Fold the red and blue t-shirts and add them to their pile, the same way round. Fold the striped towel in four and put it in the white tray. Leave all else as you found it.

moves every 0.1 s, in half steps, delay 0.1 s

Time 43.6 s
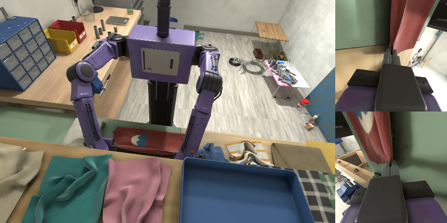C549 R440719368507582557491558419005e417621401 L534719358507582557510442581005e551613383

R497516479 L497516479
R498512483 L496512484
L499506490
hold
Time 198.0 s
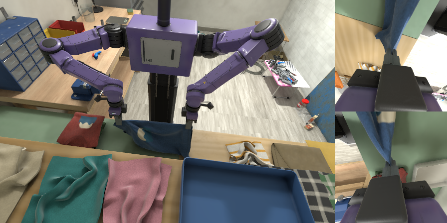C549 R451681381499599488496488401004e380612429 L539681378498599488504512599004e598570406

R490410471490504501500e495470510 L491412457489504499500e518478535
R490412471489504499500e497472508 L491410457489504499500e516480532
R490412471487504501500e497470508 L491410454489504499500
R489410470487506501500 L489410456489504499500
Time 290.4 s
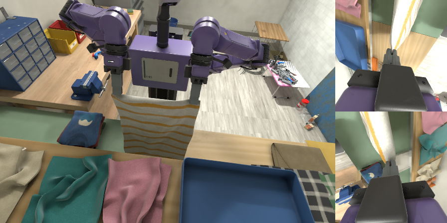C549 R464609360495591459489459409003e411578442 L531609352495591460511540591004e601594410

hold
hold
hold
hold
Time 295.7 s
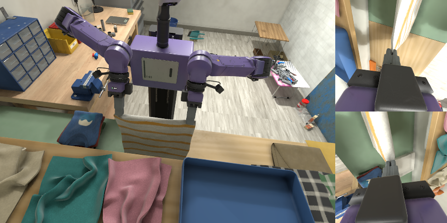C549 R463633357495591458490458410003e406583438 L531634349495590458510543590004e608606406

R505552553517500498500e486510502 L507550553516500496500
R505552553518500499500 L507550553517500498500
R506550554520500498500 L507550553517500498500
R506550554518500499500 L509552554520500498500
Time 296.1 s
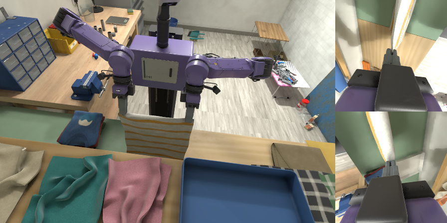C549 R464642366496594466489466407003e403585439 L532643358496594466511535593004e611608408

R506550554519500497500 L507550556519500497500
R506550554517500498500 L506550554519500497500
R506550554519500497500 L505548553519500497500
R505548553518500499500 L506548551520500498500e510518499
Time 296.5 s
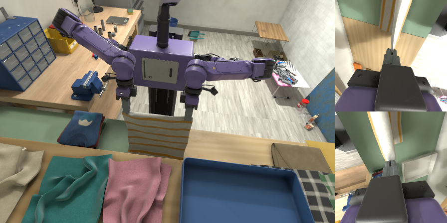C549 R465651376497597476489476404003e401585440 L533651368498597475511525596004e613609409

R505546550520500498500e491512490 L508546550520500498500
R506544548520500498500 L508546547520500498500
R506544548520500498500 L506546548520500498500
R505544547520500498500 L505544547520500498500
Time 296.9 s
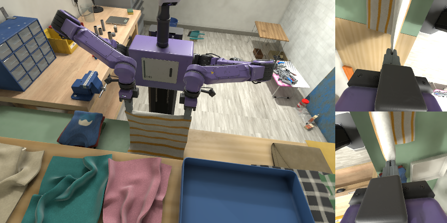C549 R466659384498599487489487402003e400587439 L534660376498599486511514598004e615612409

R505542547520500498500 L505542547521500497500
R504540545520500498500 L505540544521500497500
R504536543520500498500 L505538541519500497500
R504534537517500498500 L505532536517500498500
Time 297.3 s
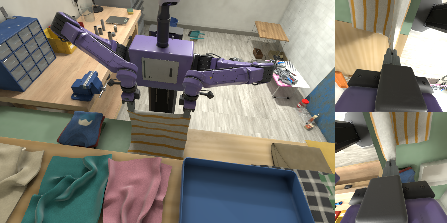C549 R467667392499600498489498401003e400588437 L535667384500600498511502599004e616614409

R503526530514500498500 L504526529514500498500
R503520521510500499500 L505520523511500498500
R501512513507500499500
hold
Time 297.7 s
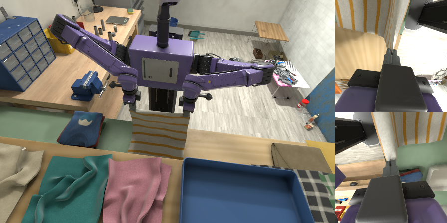C549 R468672398501600507489507401003e400590435 L536672390501600507511493599004e616615409

hold
L499500501
hold
hold
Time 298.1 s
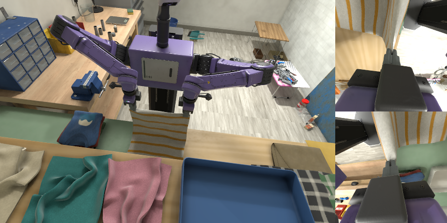C549 R468672399501600509489509401003e400590435 L536673390501600508511492599004e616616409

hold
hold
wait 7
L501500499
R496502493 L500502492503500500500
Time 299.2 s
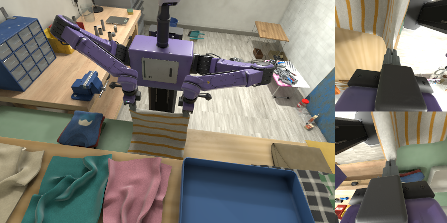C549 R468672399501600508489508401003e400590435 L536673390501600508511492599004e616616409

R495506483503500500500 L497506481
R493512471506500500500e501516477 L491512470506500500500
R489518461507502499500 L489518458507502499500
R489522456507500499500 L489522453507502499500e479514471
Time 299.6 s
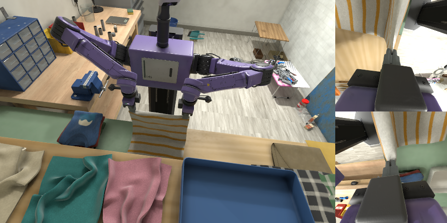C549 R467674396501599510489510401003e400591433 L535674387501600510511490599004e615616407

R489524453507500499500 L490522450507500499500
R492526453506500500500 L492524450507500499500
R494528452506500500500 L495528450508500500500
R492532450507500499500 L494532449508500500500
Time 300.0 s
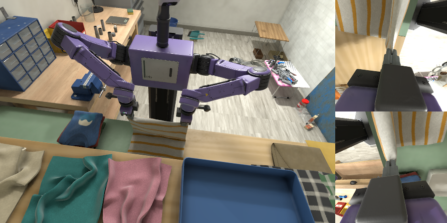C549 R466678387501599515488515402003e401594427 L533678378502599515512485598004e610618402

R493534447507500499500 L494534446508500500500
R491538446509500498500 L494538446507500499500
R493538444507500499500e519538458 L494540446507500499500
R493540447507500499500 L493540447507500499500
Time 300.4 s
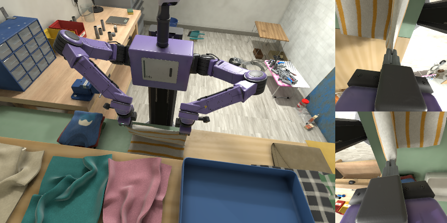C549 R464685377502598520489520403003e405600419 L532685368502598520512480597004e604621396

R494540449507500499500 L494540449507500499500
R494542449507500499500 L494542449507500499500
R492544450507500499500 L495544450506500500500e469532474
R492546450506500500500 L494546452506500500500
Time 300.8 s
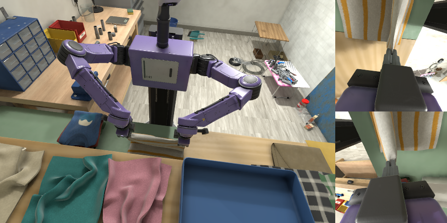C549 R463691369503597524489524404003e408606414 L531691360503597524512475596004e600623393

R494546452506500500500 L494546452506500500500
R494548452 L494548452504500499500
R495548453504500499500 L495548453504500499500
R494548454504500499500 L495548456504500499500
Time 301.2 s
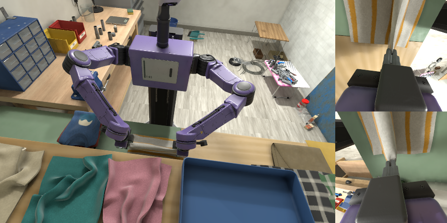C549 R462700360503596528489528405003e414614406 L530700351503596528512472595004e592630387

R493548457504502499500 L495548459504500499500
R495546462503502500500 L495548462504500499500
R495546464 L495546464
R496544466 L496544466e468536489
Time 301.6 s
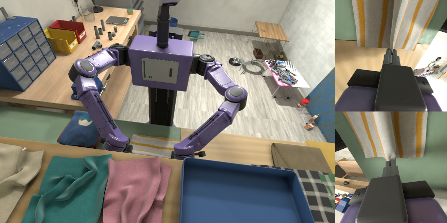C549 R462708353504595531489531406003e419622402 L529709344504595531511469594004e585635384

R496544469500500500500 L496542469
R496542471e523546484 L497540470
R496540474e519546488 L497538473
R497534479 L498536477
